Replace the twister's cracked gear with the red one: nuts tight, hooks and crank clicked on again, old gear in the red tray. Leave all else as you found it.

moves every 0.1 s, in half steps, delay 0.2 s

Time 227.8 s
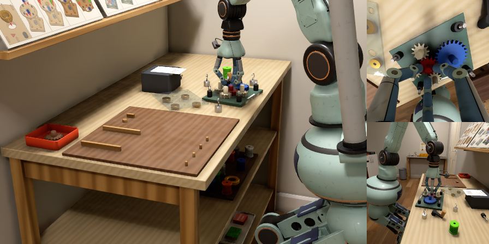C521 R544616669500600500600500510025t500479646i517510646m481510646e575495613

R499500502m501500501
hold
hold
R495500497500498500500t500494500i506503500m495503500
R488500493500494500500t500482500i516509500m484509500
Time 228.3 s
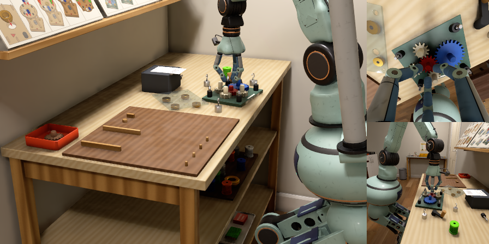C521 R544614669500600500600500510025t500479646i517510646m482510647e575494612

R481500492500482500500t500471500i525514500m475515500
R476502489500472500500t500465500i531518500m469518500
R471502487500462500500t500463500i534519500m466519500
R466502486500456500500t500464498i534520497m466520497
R465504485500454500500t500467491i532518490m468518489
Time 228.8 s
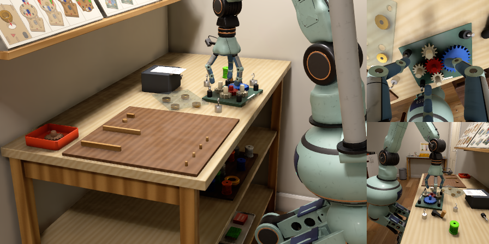C521 R539615667500600500597500526091t500445647i546526647m454527648e574495612

R467504485499452502500t500478491m479512490
R467502485499452502500m489506493
R465502485500454500500
R465502485500452500500t500498499
R465502485500452500500
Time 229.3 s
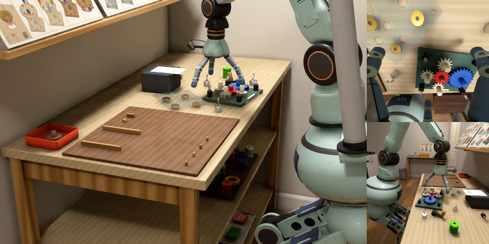C521 R530615663500600500575500566142t500405639i582547638m418547639e571496612

R467502485500454500500
R467502485497454501500
R466502486497452501500
R466504486500452500500
R465502485500454500500
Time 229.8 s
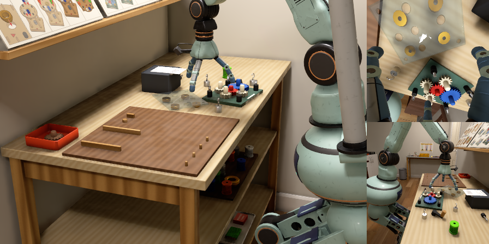C521 R520616659500600500538500592142t500403638i583547638m417548638e567498612

R466502484499454502500
R467502485499454502500
R466502486500452500500
R466502486500454500500
R465504485500454500500
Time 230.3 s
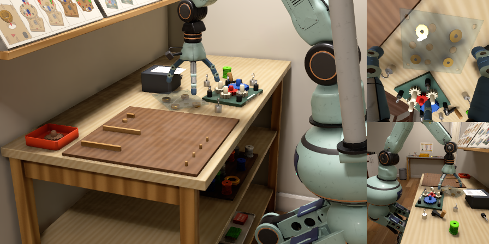C521 R510616655500600500493500600142t500403638i583547638m417548638e563500612

R471502487499464502500
R476502489499474502500
R481502492500484500500
R485500494500494500500
hold
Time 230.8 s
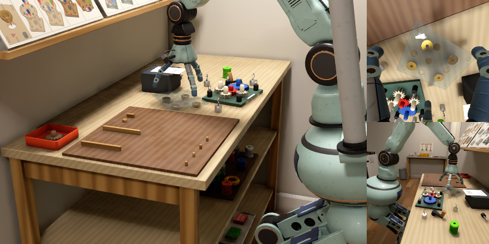C521 R502617652500600500460500591142t500404638i583547638m417548638e559502612

R498500499
hold
hold
R500518500
R501536498
R501544498
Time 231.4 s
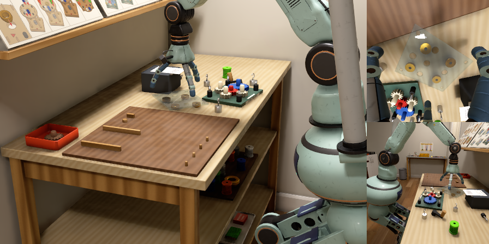C521 R501617651500600500458500591142t500403638i583547638m417548638e558503612

R500544500
R500536500
R502528501
R500514500
hold
